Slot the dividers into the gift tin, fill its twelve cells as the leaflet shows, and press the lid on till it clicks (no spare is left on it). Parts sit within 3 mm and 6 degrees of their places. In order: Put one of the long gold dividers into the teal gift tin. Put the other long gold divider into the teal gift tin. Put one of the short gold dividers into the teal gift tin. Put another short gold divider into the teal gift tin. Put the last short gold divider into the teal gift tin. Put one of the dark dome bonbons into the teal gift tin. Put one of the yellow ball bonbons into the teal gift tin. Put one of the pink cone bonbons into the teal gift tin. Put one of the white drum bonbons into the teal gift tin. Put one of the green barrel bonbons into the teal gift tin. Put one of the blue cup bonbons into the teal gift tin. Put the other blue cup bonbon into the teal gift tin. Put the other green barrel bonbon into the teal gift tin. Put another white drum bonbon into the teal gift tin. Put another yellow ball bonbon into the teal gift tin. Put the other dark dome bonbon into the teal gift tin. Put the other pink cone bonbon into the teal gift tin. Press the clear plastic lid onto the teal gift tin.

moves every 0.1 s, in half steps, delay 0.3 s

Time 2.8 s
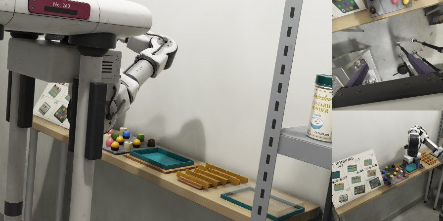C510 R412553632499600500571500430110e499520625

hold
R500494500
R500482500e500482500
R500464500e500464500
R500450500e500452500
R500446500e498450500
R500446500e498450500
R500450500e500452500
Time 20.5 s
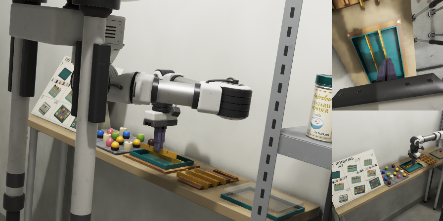C510 R507600625504600497429500430002e549541548

R497510504
R495508505
R496506503
R498510502502500502500
R498512502503500504500
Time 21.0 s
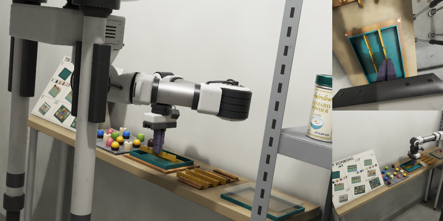C510 R507602626504600497429500430002e550542549

R500514500503500504500
R500512500503500504500
R500512500504500503500
R500512500
R500510500
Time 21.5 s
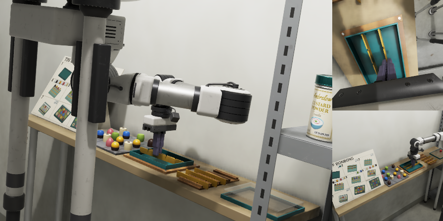C510 R506605626502600498429500430002e549545547

R500506500500500502500
R500502500
hold
hold
R500500500500500500516
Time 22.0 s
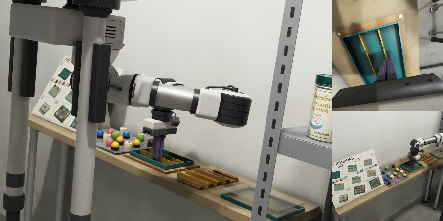C510 R507607626500600500429500430002e549546546

hold
hold
hold
hold
hold
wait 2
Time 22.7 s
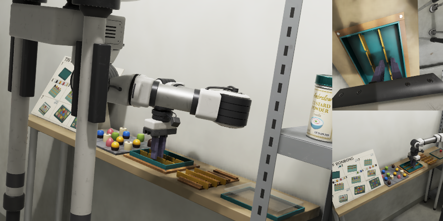C510 R507607626500600500429500430018e549546546

R500488500
R501474496
R510456483
R521448464
R536462440
R547484420e474496390
R557498409e460506374
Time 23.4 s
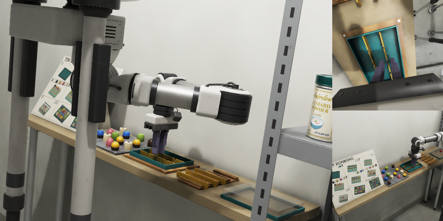C510 R508599623500600500429500430018e549542541

R557500407e452508375
R555500406
R553504406
R554498412
R549502418
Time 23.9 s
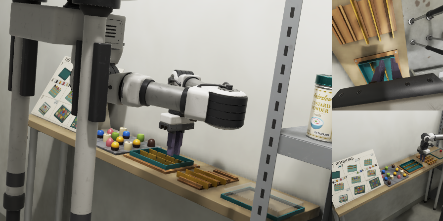C510 R521598601500600500429500430018e538543512

R542506431
R533510446
R521514466
R510514483
R505510495
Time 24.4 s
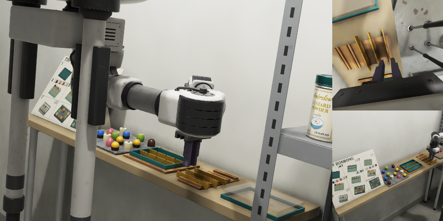C510 R533598581500600500429500430018e523543491

hold
hold
hold
R500514500
R500528498
R500532500
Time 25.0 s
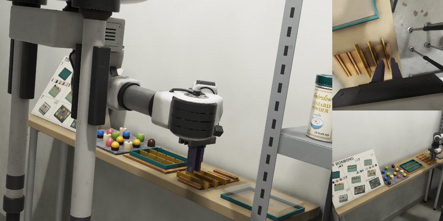C510 R534600579500600500429500430018e521544490

R500526500
R500516500
hold
R500500500
R500500500500500500482
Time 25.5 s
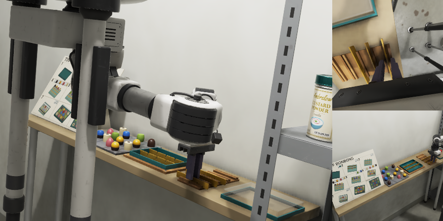C510 R534606579500600500429500430018e521547490

hold
R500500500
hold
hold
hold
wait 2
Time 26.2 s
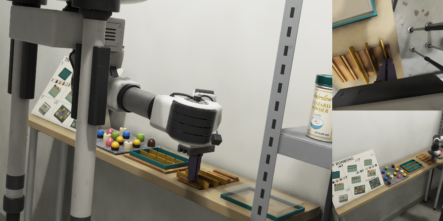C510 R534607579500600500429500430002e521547490

R500484500
R500468502500498500500
R496450512500488500500
R491444525500474500500
R484458542500456500500
R478480558500440500500
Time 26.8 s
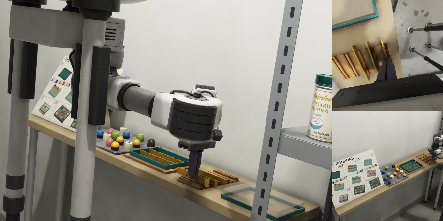C510 R534601580500600500431500428002e522544490

R475496565500432500500e554504566
R473500567500430500500
R473500567500432500500
R475500569500432500500
R475500569502432500500
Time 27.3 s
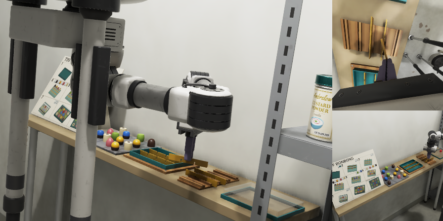C510 R529595594500600500473500404002e533541503

R473500567502432500500
R473500567500432500500
R475502567500432500500
R478514562500432500500e524512576
R481524552502438500500
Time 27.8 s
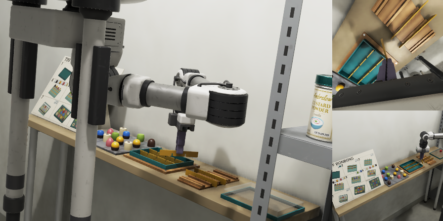C510 R522595611500600500532500405002e544541523

R486528532500456500500
R492522517500476500500
R497514504
hold
hold
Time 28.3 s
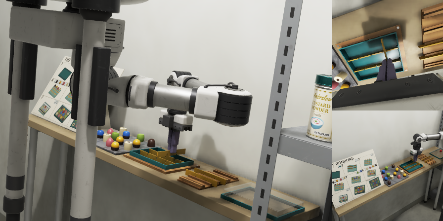C510 R518600622500600500570500428002e548543536

hold
R500500500
R502504500
R502510500
R502512502
R500512502
R500512500
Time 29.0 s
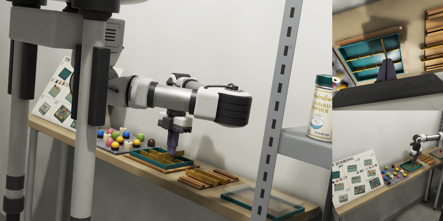C510 R518601622500600500570500429002e548544536

R500512500
R500512500
R500512500
R500514500
R500512500
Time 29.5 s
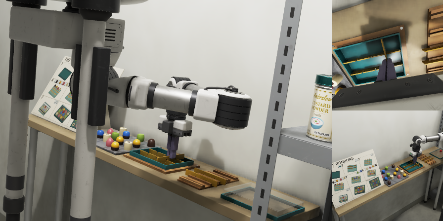C510 R518604622500600500570500429002e548546537

R500508500
hold
hold
R500500500500500500516
hold
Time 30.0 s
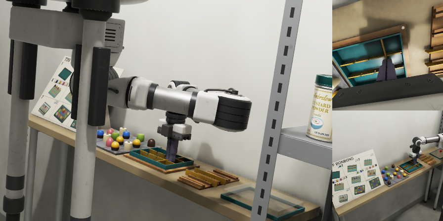C510 R518607622500600500570500429002e548547537

hold
hold
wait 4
R500486500
R500472498500502500500
R505456491500522500500
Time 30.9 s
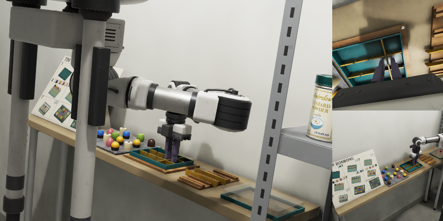C510 R518607622500600500570500429018e548547537

R513454482500546500500e496482473
R523464467500562500500e490488456
R530482454500564500500e484496439
R535496446500564500500e477502428
R536500444500564500500
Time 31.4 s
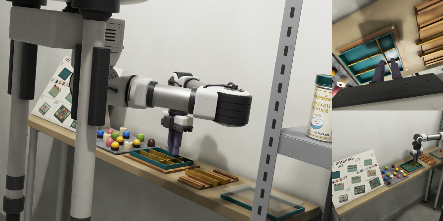C510 R520598618500600500549500413018e547543532

R536500444500564500500
R535502446500564500500
R537500447500564500500
R536500444500564500500
R536500444500564500500
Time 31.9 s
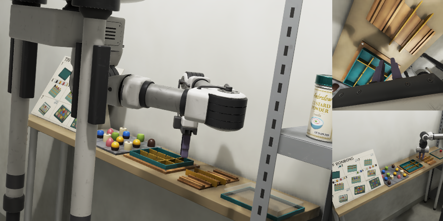C510 R529597605500600500496500400018e540543515

R535500446498564500500
R535504448498562500500
R533508452500556500500
R523514467500540500500e477514473
R511516481500522500500
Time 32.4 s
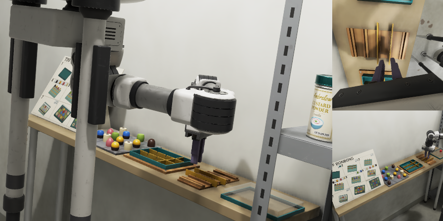C510 R538598591500600500444500417018e531542501

R503512494
hold
hold
hold
R500514500
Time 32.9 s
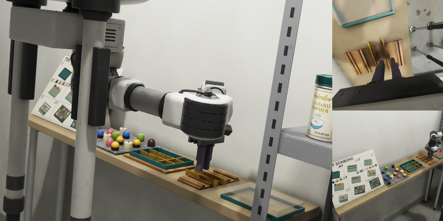C510 R541600586500600500429500430018e528544497

R500528498
R500532498
R500526500
R500516502
R500506500
hold
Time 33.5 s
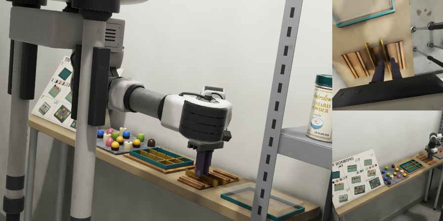C510 R541606586500600500429500430018e528547496

R500498500500500500482
R500500500
hold
hold
hold
hold
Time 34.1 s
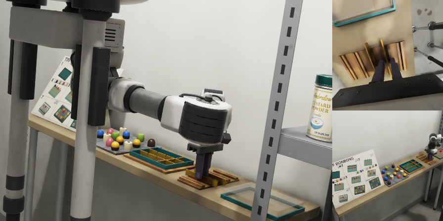C510 R541607586500600500429500430018e528547496

hold
hold
R500488500
R500472502500498500500
R495452507500492500500
R487442518500482500500
